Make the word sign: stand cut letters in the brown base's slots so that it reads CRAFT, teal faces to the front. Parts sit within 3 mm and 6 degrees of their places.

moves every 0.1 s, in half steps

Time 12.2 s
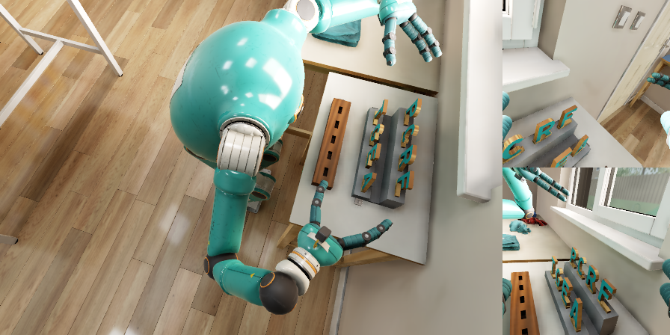C568 R553642284568507573572478435126t500425646i512574647m488574647e478702256 L589620365531532410413472460126t500575645i512426647m488426647e607652460

hold
B495500500
B482500500
B466500500
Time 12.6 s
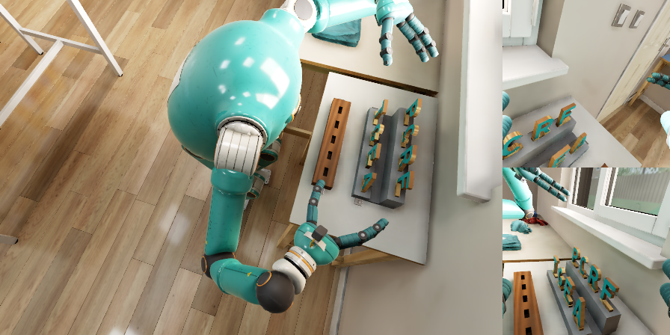C568 R549642285568507573573478435126t500425646i512574647m488574647e475702257 L586621367531532410413471460126t500575645i512426647m488426647e604652461

B455500500
B452500500
B459500499
B473500499
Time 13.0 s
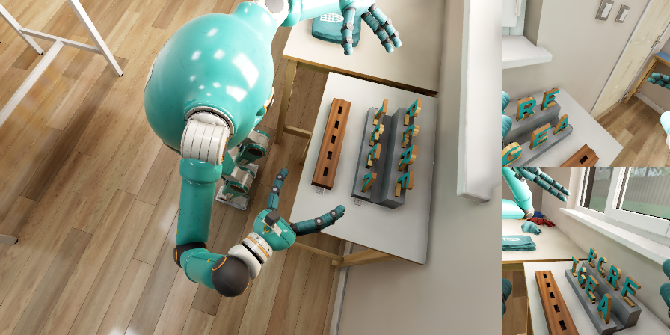C568 R529642291568507573572477435126t500425646i512574647m488574647e457702263 L565620373531532410413472460126t500575645i512426647m488426647e586652466

B489500500
hold
hold
hold
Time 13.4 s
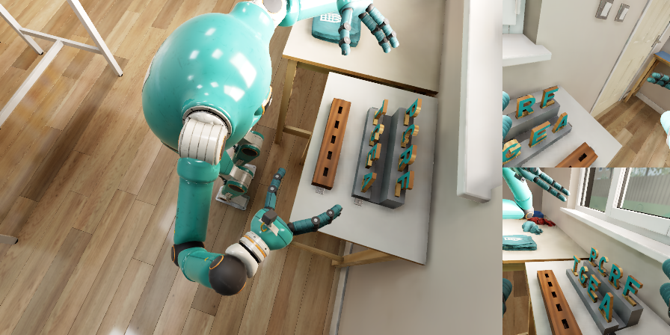C568 R529642291568507573572478435126t500425646i512574647m488574647e454702264 L566620373531532410413472460126t500575645i512426647m488426647e583652467

hold
hold
hold
Lt500499500i500501500m500501500
L502500499t500491500i500509500m500509500e494492513
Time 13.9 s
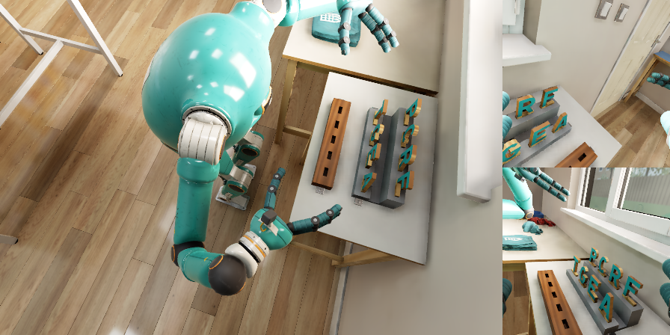C568 R529642291568507573572478435126t500425646i512574647m488574647e454702264 L565620373531532410413472460126t500575646i512426647m488426647e583652467

L504500499t500488500i500512500m500512500e491488522
Lt500489500i500511500m500511500e493492517
Lt500492500i500511500m500511500
Lt500494500i500511500m500511500
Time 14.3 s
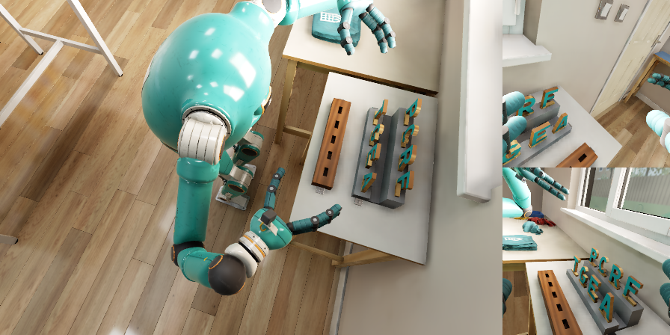C568 R529642291568507573572478435126t500425646i512574647m488574647e454702264 L566620373531532410413472460104t500561646i512441647m488441647e582650470

L500500500t500494500i500511500m500511500
Lt500494500i500511500m500511500
Lt500493500i500511500m500511500
Lt500492500i500511500m500511500
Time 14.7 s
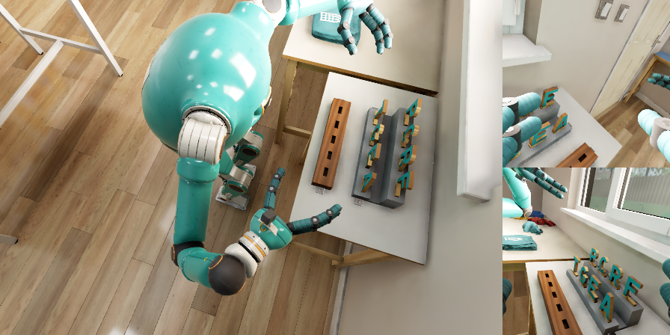C568 R529642291568507573572478435126t500425646i512574647m488574647e454702264 L566620373531532410413472460082t500554646i512454647m488454647e582650470

L504500499502502499500t500492500i500511500m500511500
L511500494506502498500t500491500i500512500m500512500
L519504487509504497500t500491500i500512500m500512500
L529508479513506495500t500491500i500511500m500511500
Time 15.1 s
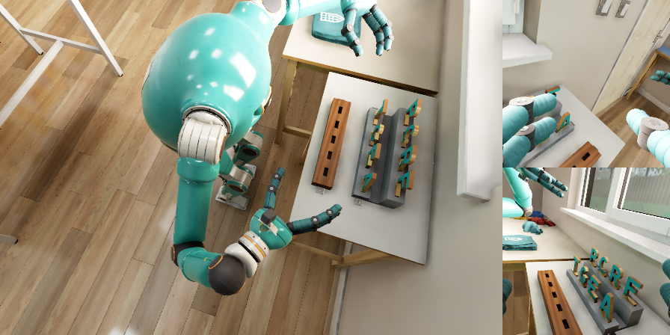C568 R529642291568507573572478435126t500425646i512574647m488574647e454702264 L568620371529535411412474461058t500543646i512468647m488468647e582649469

L541514473519508493500t500489500i500506500m500506500
L552520467524512489500t500488500i500504500m500504500
L558526460528514488500i500501500m500501500
L565536456531516487500t500494498i500506498m500506498
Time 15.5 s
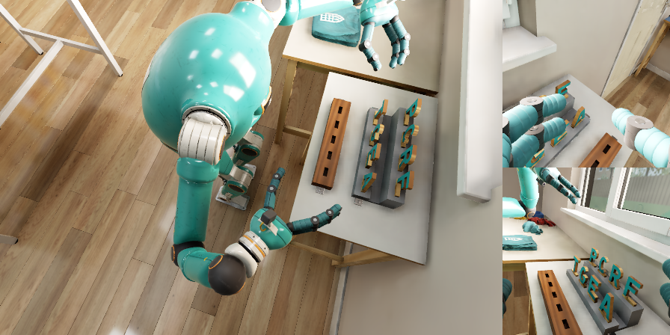C568 R529642291568507573572478435126t500425646i512574647m488574647e454702264 L579625364525548416407487465038t500530646i512475647m488475647e585648463

L569548454535520485500t500496500i500501500m500501500e512486462
L571558456539524484500t500495499i500503499m500503499e511482464
L571566460539526484500t500498500i500498500m500498500e509480461
L570574465539526484500e509482459
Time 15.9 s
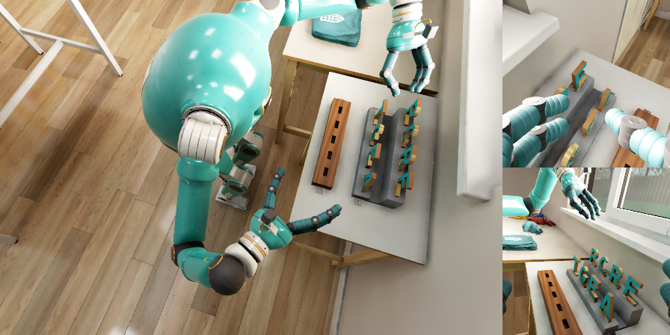C568 R529642291568507573572478435126t500425646i512574647m488574647e454702264 L594637355517568429402505481031t500525645i512477646m488477646e587645454

L570578471539528484500i500498501m500498501e507480459
L565576479539528484500e506480458
L562572489537528485500e504480463
L556566497531526487500e502482470
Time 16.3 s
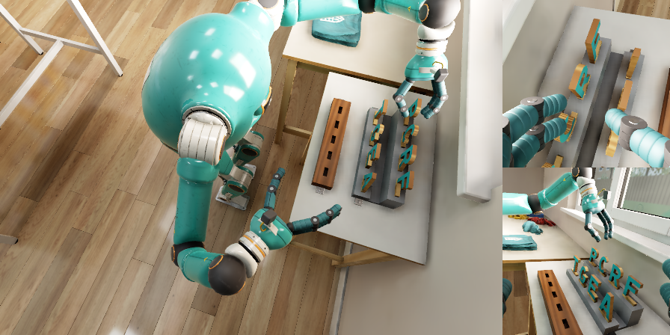C568 R529642291568507573572478435126t500425646i512574647m488574647e454702264 L608655350512585448402517506033t500525645i512475647m488475647e589641445

L550558504528524490500e501482472
L542550506525520491500e500486477
L535538509521516493500e500488481
L526526508515512495500e500492483
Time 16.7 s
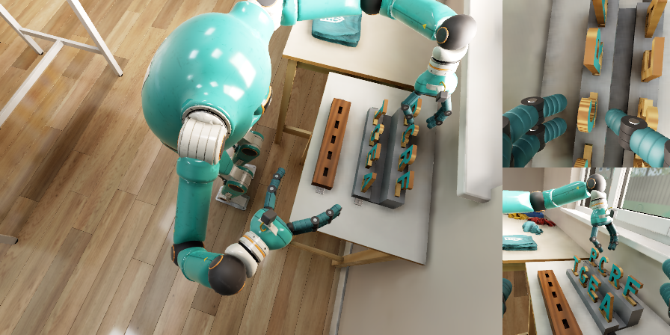C568 R529642291568507573572478435126t500425646i512574647m488574647e454702264 L618666352510592463405520525033t500525645i512475647m488475647e589637440

L517516505509508497500e499494492
L508506504
L503500501502500499500
hold
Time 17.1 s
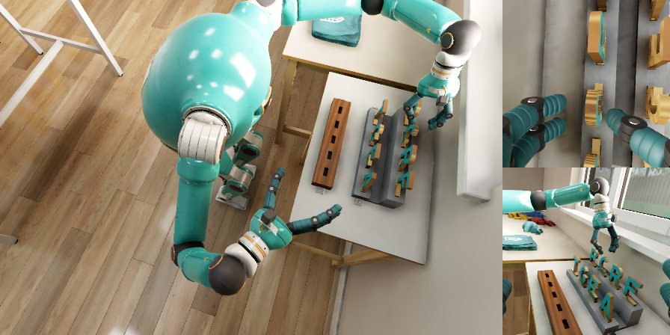C568 R529642291568507573572478435126t500425646i512574647m488574647e454702264 L620668353510594467407521529033t500525645i512475647m488475647e589636438

hold
hold
L500518500
L501536502
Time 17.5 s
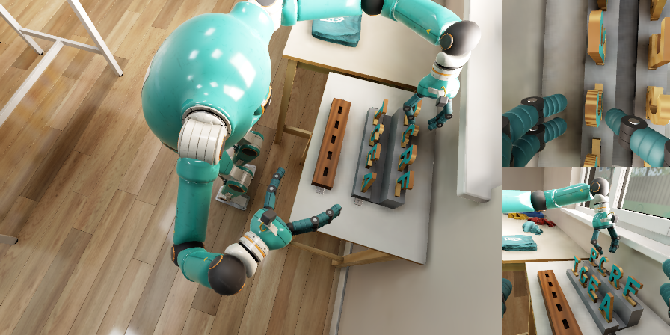C568 R529642291568507573572478435126t500425646i512574647m488574647e454702264 L620669353510594467407521529033t500525645i512475647m488475647e589637438

L503538501
L500530500
L500520500
L500510500
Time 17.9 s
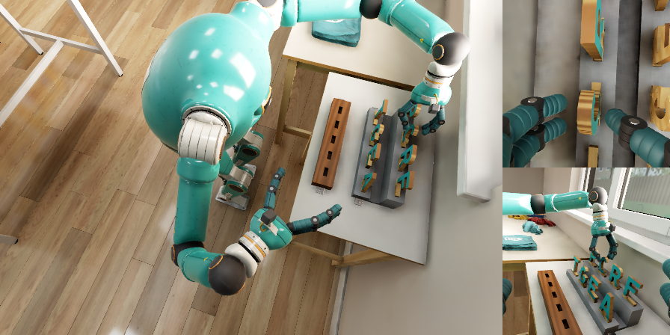C568 R529642291568507573572478435126t500425646i512574647m488574647e454702264 L620676353510594467407520529033t500525645i512475647m488475647e589641439

hold
L500502500
hold
hold
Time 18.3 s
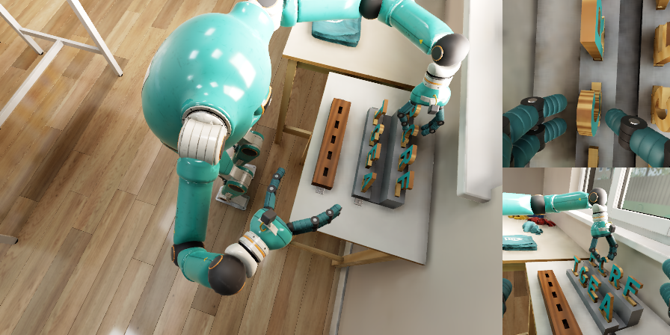C568 R529642291568507573572478435126t500425646i512574647m488574647e454702264 L620677353510594467407520529033t500525645i512475647m488475647e589641440

L502498499t500497501i500505500m500505500
L502498499501498502500t500496501i500506500m500506500
L500498500t500495500i500506500m500506500
Lt500494500i500506500m500506500
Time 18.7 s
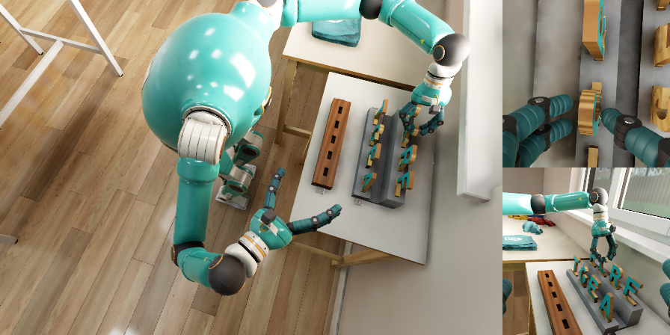C568 R529642291568507573572478435126t500425646i512574647m488574647e454702264 L620676353510594467406520528023t500521646i512481647m488481647e589641439

Lt500494500i500506500m500506500
Lt500494500i500506500m500506500
Lt500494500i500506500m500506500
Lt500494500i500506500m500506500
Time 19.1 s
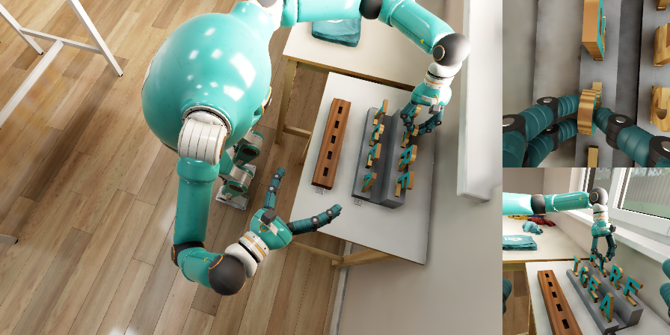C568 R529642291568507573572478435126t500425646i512574647m488574647e454702264 L620676353510594467406520528010t500514646i512487647m488487647e589641439

Lt500499499i500502499m500506499
L500502500t500493497i500506498m500505498
Lt500486493i500510495m500509495
L500498500t500481491i500514494m500512494
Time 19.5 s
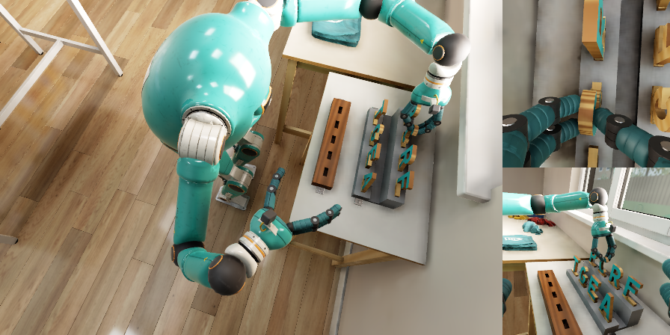C568 R529642291568507573572478435126t500425646i512574647m488574647e454702264 L620676353510594467406520528007t500513645i512489647m488489647e589641439

L500486500
L498470501m500513494
L493452505
L487442511
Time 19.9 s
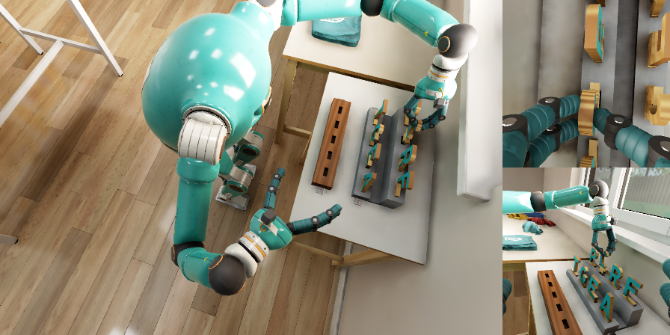C568 R529642291568507573572478435126t500425646i512574647m488574647e454702264 L619669354510594467406520528007t500513645i512489647m488489646e589638439

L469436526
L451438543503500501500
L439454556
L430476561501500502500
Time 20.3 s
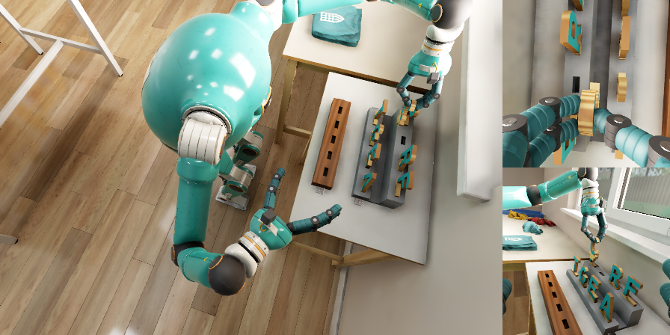C568 R529642291568507573572478435126t500425646i512574647m488574647e454702264 L608657364510594468406520529007t500513645i512489647m488489646e587632447

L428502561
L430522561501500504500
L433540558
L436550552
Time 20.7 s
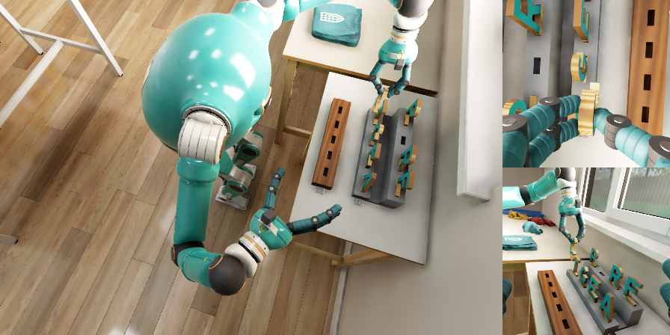C568 R529642291568507573572478435126t500425646i512574647m488574647e454702264 L593663377509594468406519528007t500513645i512489647m488489646e584634463

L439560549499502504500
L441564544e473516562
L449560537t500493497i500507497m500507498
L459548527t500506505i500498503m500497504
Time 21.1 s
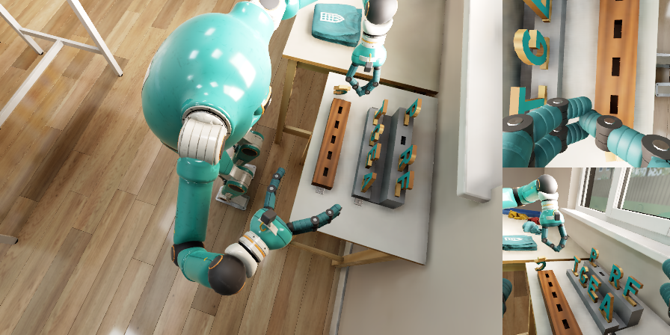C568 R529642291568507573572478435126t500425646i512574647m488574647e454702264 L581676386508594468406517529000t500503642i512496644m488496644e579637476

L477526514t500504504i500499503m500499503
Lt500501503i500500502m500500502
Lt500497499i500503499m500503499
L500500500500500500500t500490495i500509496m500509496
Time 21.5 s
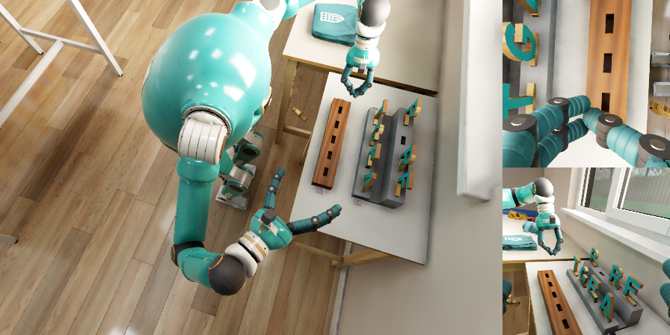C568 R529642291568507573572478435126t500425646i512574647m488574647e454702264 L579678387507595468406517529000t500505645i512496646m488496646e577638478

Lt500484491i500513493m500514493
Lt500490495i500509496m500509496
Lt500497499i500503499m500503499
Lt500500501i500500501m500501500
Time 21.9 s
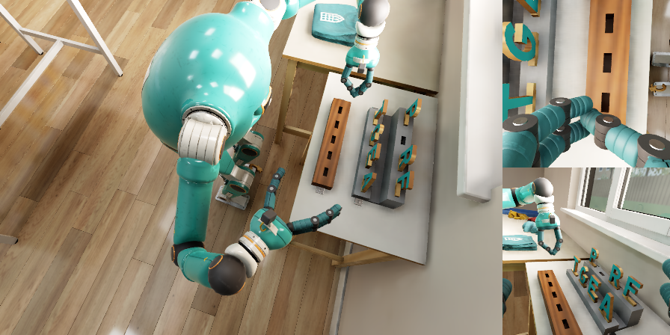C568 R529642291568507573572478435126t500425646i512574647m488574647e454702264 L579678387507594468406517529000t500504644i512497646m488497646e577638478

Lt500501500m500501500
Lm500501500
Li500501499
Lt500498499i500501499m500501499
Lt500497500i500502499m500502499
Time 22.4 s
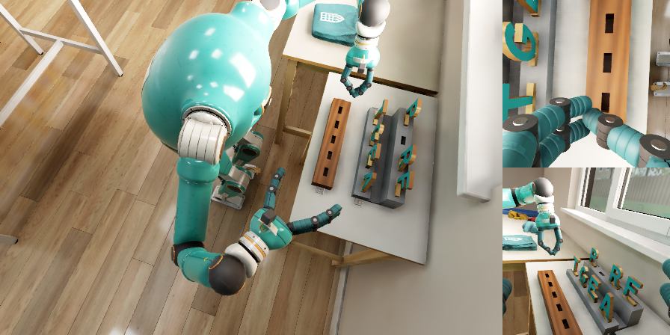C568 R529642291568507573572478435126t500425646i512574647m488574647e454702264 L579678387507594468406517529000t500506644i512497646m488497646e577638478

B496497500
B487492500
Lt500499500i500501500m500501500 B476484500
B465477500
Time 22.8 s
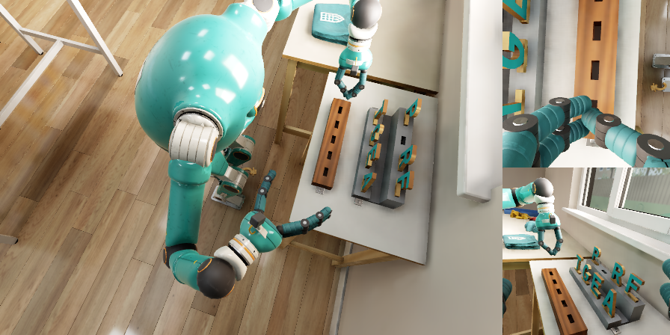C568 R521642289568507573572478435126t500425646i512574647m488574647e448702262 L571678385507594468406517529000t500505645i512496647m488496647e571638476

B457472500
Lm500501499 B452469500
Li500501499 B451468500
B452469500
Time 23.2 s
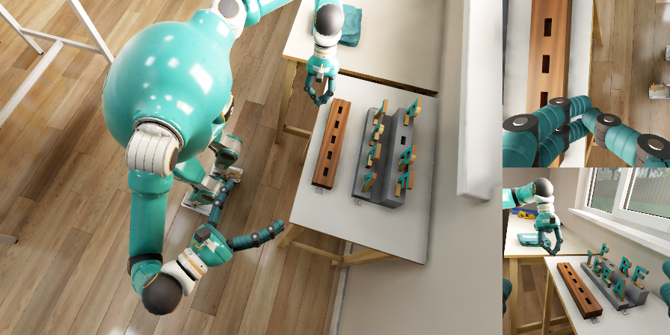C568 R496642282568507573572478435126t500425646i512574647m488574647e425702255 L547678378507594468406517529000t500505645i512496647m488496647e548638470

B456471500
B463476500
B472482500
B483489500
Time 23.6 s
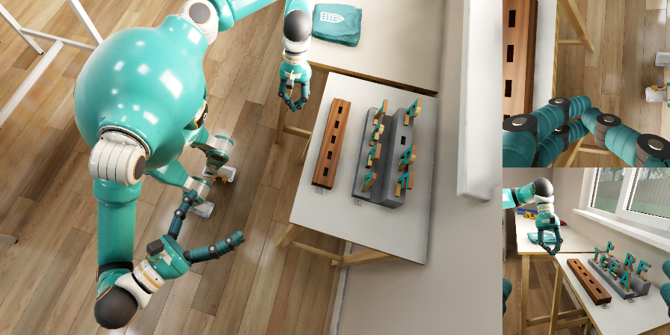C568 R478642277568507573572477435126t500425646i512574647m488574647e405702250 L529678373508594468406517529000t500505645i512496646m488496646e529638464

hold
hold
hold
hold
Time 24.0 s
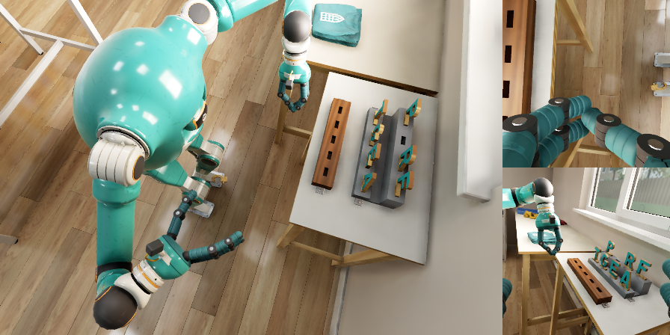C568 R479642277568507573572478435126t500425646i512574647m488574647e404702249 L529678373507594468406517529000t500505645i512496646m488496646e527638464

hold
hold
hold
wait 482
B499500500
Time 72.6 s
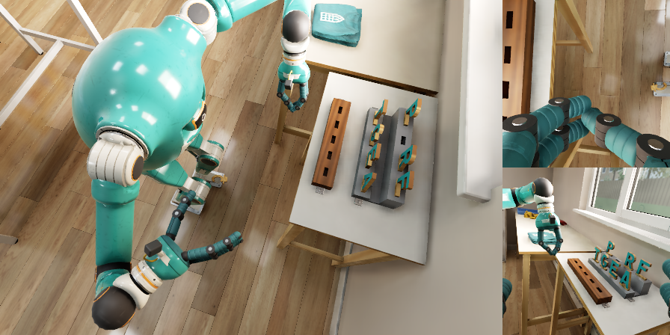C568 R479642277568507573572478435126t500425646i512574647m488574647e404702249 L529678372507594468406517529000t500505645i512496646m488496646e527638464

B489500500
B474500500
B460500500
B453500500
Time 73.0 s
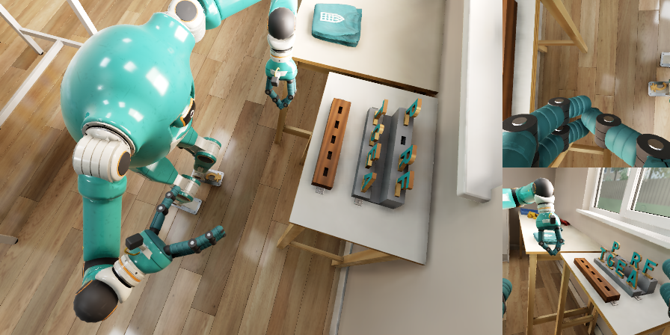C568 R467642280568507573572478435126t500425646i512574647m488574647e394702252 L517678376507594468406517529000t500505645i512496646m488496646e518638467

B455500500
B466500500
B482500500
hold
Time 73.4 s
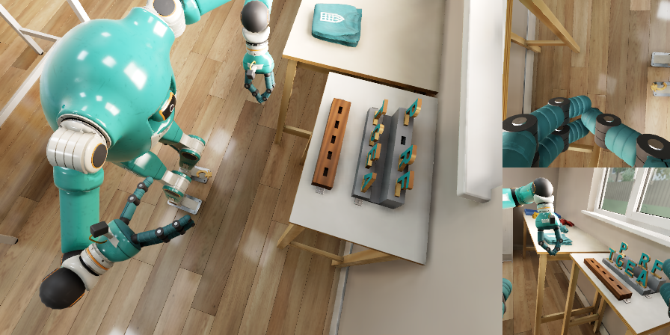C568 R454642284568507573572477435126t500425646i512574647m488574647e380702257 L504678380508594468406518529000t500505645i512496646m488496646e503638471

hold
hold
hold
hold
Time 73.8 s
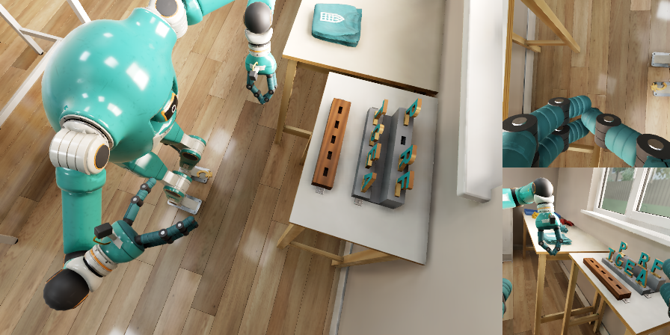C568 R455642284568507573572478435126t500425646i512574647m488574647e380702257 L505678380507594468406517529000t500505645i512496646m488496646e504638471

hold
hold
hold
L499522503503494501500
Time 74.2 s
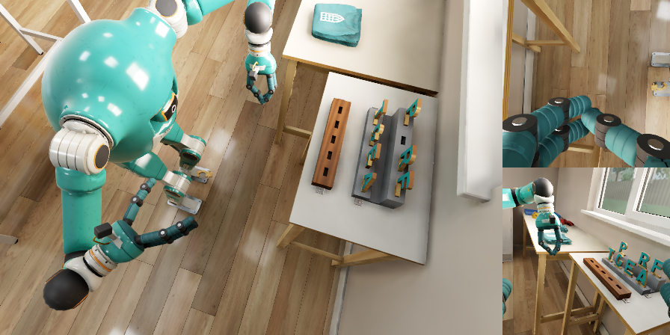C568 R455642284568507573572478435126t500425646i512574647m488574647e380702257 L505678380508595468406517529000t500505645i512496646m488496646e504638471

L498546505504488505500t500502500i500498500m500498500
L496572508507480508500t500511500i500490500m500490500
L493592509510472509500t500517500i500486500m500483500
L491598510510468511500t500516500i500484500m500484500
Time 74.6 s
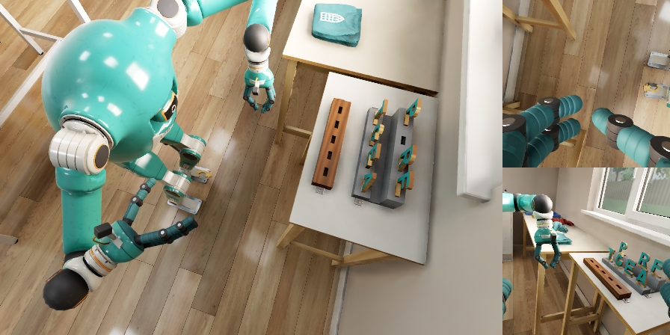C568 R455642284568507573572478435126t500425646i512574647m488574647e380702257 L504693381506596474402511516009t500514645i512488646m488488646e505645470

L489594510512468511500t500510500
L489590510512468511500e507538485
L489586510510468511500
L487582511510468511500
